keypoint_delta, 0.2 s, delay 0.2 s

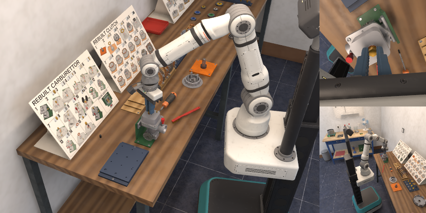R -37 1098 1240, 0 100 0, -64 0 77, 13. Base. Camera 2119, 0 66 75, 100 0 0

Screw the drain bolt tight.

R501500500473500504523501492 B500500500
